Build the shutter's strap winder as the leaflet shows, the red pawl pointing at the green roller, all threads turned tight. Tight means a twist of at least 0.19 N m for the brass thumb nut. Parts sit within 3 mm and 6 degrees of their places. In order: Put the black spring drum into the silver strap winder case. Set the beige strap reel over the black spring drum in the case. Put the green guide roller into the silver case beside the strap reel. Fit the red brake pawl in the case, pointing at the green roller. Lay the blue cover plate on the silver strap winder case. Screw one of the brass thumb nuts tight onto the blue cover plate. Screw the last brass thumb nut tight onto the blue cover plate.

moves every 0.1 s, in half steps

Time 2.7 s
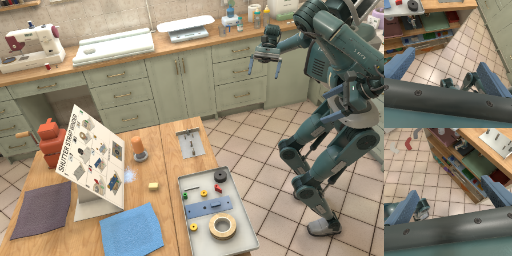C538 R562669541470567433406489532110e583684632 L594655449434566537535483592110e584585478

hold
R500494500 L500494500
R500480500e498480500 L500480500e500482502
R500464500e500464500 L500464500e500464500
R500454500e500454500 L500454500e500454500
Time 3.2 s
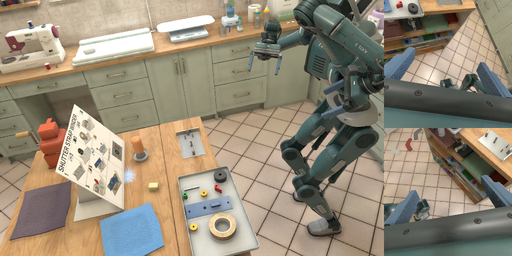C538 R562663541469567433406489532110e582680632 L594650449434566537535483592110e585581478

R500454500e498456498 L500454500e500456502
R500456500e500458500 L500458500e500458500
R500470500e506468504 L500470500e500462492
hold
hold
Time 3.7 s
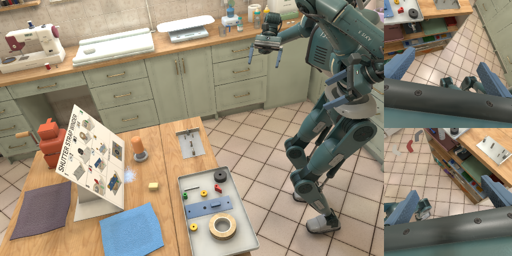C538 R562655541470567433406489532110e583671632 L594642449434566537535483592110e584571478

hold
hold
hold
B501500501
B508500504
B520500510
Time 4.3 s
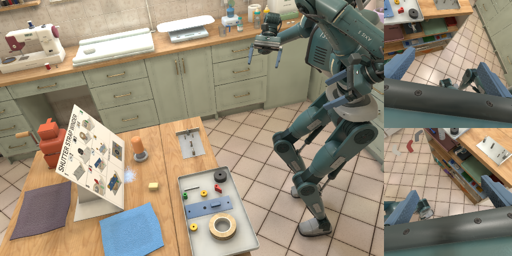C538 R561655541470567433406489532110e581671632 L594642449434566537534483592110e584572478

B534500518
B545500524
B554500529
B560501531
B564501534
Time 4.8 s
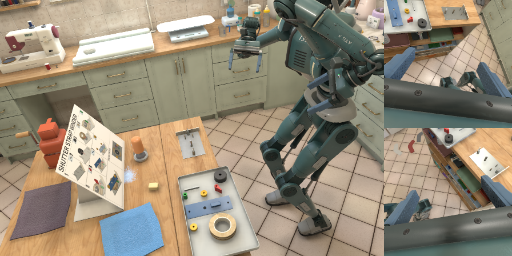C538 R536655533476567430403489523110e548671625 L577642444431566530526483595110e564572472

B562501533
B559501531
B551501527
B542501523
B531500517
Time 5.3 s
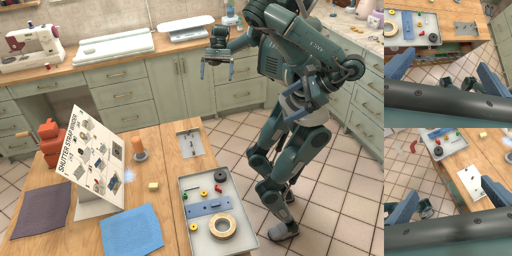C538 R506655521484568428401490512110e508671614 L557642437428566523515483597110e542572463

B518500510
hold
hold
hold
hold
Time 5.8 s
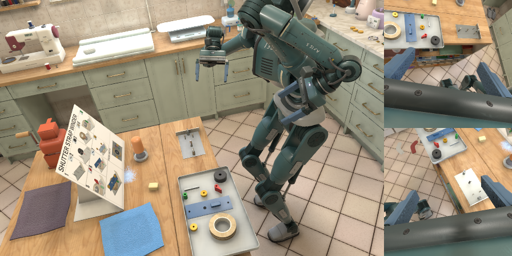C538 R503655518485567428401489510110e503671611 L555642436428566522514483598110e539572462

hold
hold
hold
hold
L500502500
L504504498500498496500
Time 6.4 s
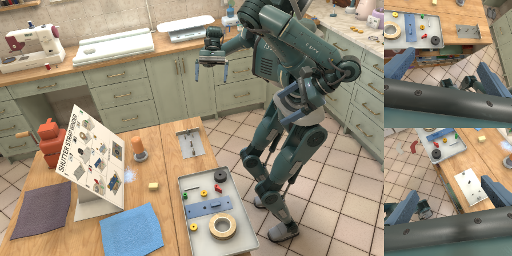C538 R503655518485567428401489510110e503671611 L555642436428566521513483598110e539572462

L506504498502496494500
L508506496502496492500
L510510494504494488500
L514514493503492484500
L516514493503490482500
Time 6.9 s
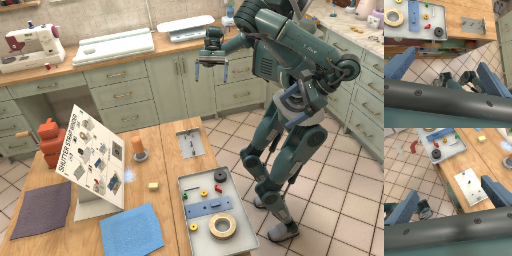C538 R503655518485567428401489510110e502671611 L558645434435573519505480598110e536574461

L520514491503490480500
L524516489503488478500
L526518489503486476500
L530518489503484472500
L534516489503482470500
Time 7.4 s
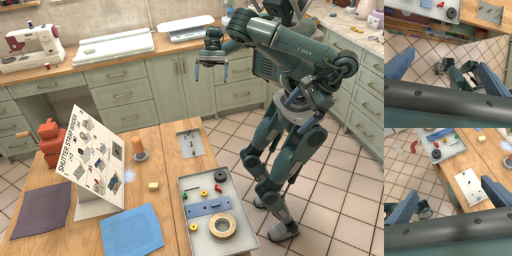C538 R503655518485567428401489510110e502671611 L565649431451586514488478597110e530580460

L538514488503480468500e466542491
L541512486503478464500
L545510484500476462500
L547506486498476460500
L551502486498474458500
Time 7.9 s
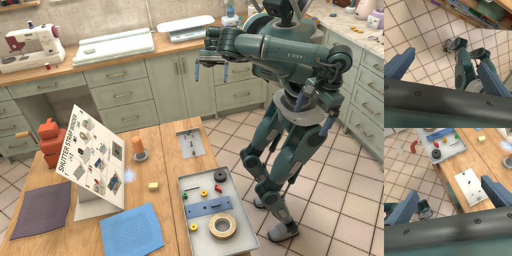C538 R503655518485567428401489510110e502671611 L577652427482598506461487591110e521592458

L553496486496474456500
L555490484494472454500
L555484484490472452500
L555476486488472450500
L553468486484472449500
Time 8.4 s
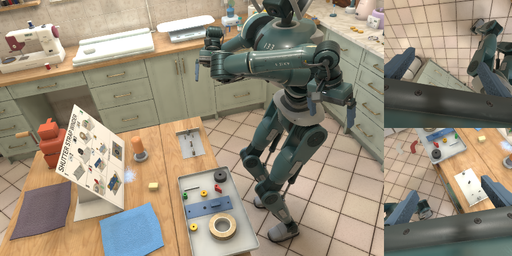C538 R503655518485567428401489510110e502671611 L592647423525597498438517577110e513610457

L549460486480472449500
L545450484478472447500
L539440484474474445500
L531434487472478443500
L521426487468480441500
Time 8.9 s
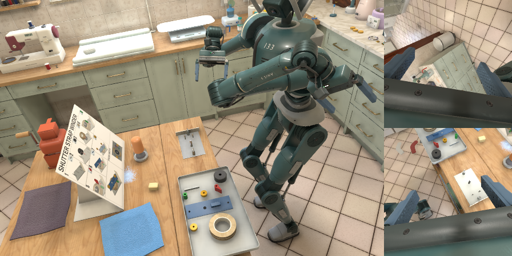C538 R503655518485567428401489510110e502671611 L602631419571570488444565551110e510633456

L509420488464482441500
L498416488460486442500e514596505
L484414489458492442500
L470412491458496442500
L456414498460498442500
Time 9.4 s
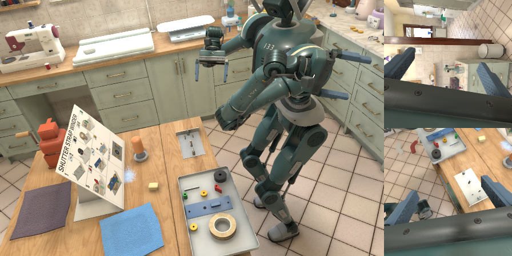C538 R503655518485567428401489510110e502671611 L598608416596516479487598514110e515660456

L444418504460502442500
L434424511460504444500e563594479
L423430521462504444500e577590463
L411440530464502443500e588582454
L400452540464502441500e598572448
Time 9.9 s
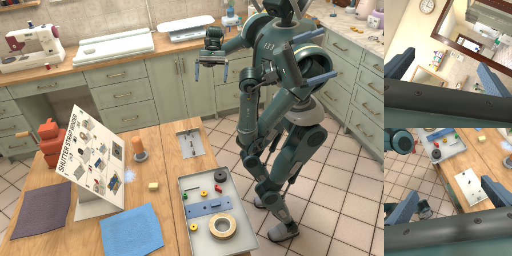C538 R503655518485567428401489510110e503671611 L577589422588457481539589477110e533684449

L392466548466504441500e608560442
L384486553467506439500e616548437
L378508557467506437500e622534437
L372534559467508435500e626518439
L374558561469512435500e626500441
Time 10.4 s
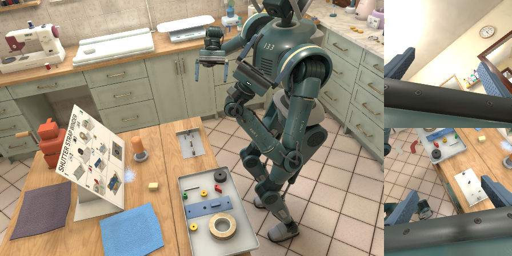C538 R503655518485567428401489510110e502671611 L548589436553415495573548452110e563696433

L379584565471514433500e624486441
L389608565471516431500e618472443
L401632568471518425500e612458445
L407658582468520415500e602442448
L402682606460516402500e582438453
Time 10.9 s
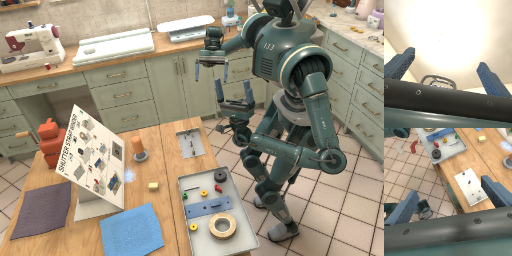C538 R503655518485567428401489510110e502671611 L516626458478405522569469435110e594687418

L411668612452508408500
L424626597451502432500
L431588581454496450500
L435568567454492460500
L442558554455490468500e480510503
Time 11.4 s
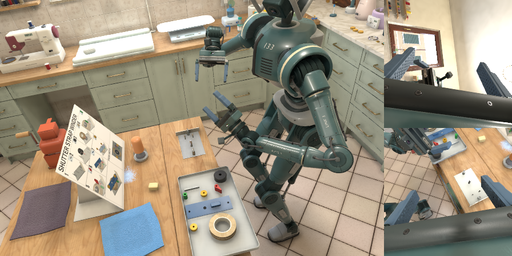C538 R503655518485567428401489510110e503671611 L497656482435447554537415462110e598681413

L446552542457490472500e478512505
L449550534457488474500
L455552526457488476500
L461552518459488476500
L464552509459486476500
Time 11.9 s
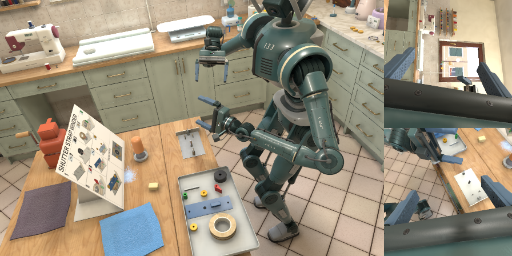C538 R503655518485567428401489510110e502671611 L485671489420488559517402503110e592684415

L470552501459486478500
L474550493461486478500
L477546487463486478500
L483544483463486478500
L487542477463484478500e476506505
